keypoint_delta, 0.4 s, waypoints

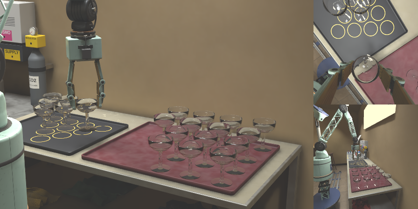R -258 503 1829, 2 100 -2, 96 -1 29, 82. Base. Camera 1459, 0 27 96, 100 -1 0

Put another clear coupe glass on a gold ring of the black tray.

R427511570503499506485502501 B500500500
